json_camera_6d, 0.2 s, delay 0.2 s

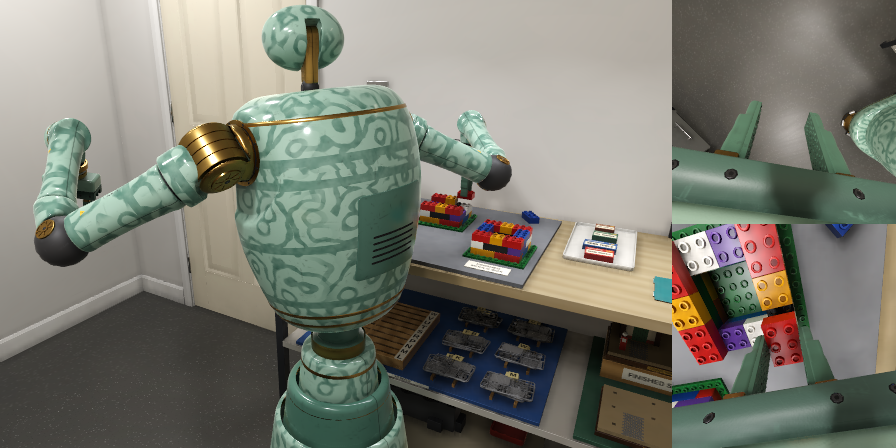R 414 -104 1625, 0 94 34, 52 -29 80, 30. L -615 -10 1207, -17 84 51, 98 13 12, 45. Base. Camera 571, -1 -94 -35
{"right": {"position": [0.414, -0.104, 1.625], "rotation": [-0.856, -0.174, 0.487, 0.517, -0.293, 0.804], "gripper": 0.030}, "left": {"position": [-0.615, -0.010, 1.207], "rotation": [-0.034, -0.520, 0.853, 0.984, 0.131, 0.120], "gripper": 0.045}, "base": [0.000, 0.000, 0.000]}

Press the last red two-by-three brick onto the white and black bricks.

{"right": {"position": [0.414, -0.093, 1.630], "rotation": [-0.861, -0.171, 0.480, 0.509, -0.294, 0.809], "gripper": 0.000}, "left": {"position": [-0.615, -0.010, 1.207], "rotation": [-0.035, -0.520, 0.853, 0.984, 0.131, 0.120], "gripper": 0.045}, "base": [0.000, 0.000, 0.000]}
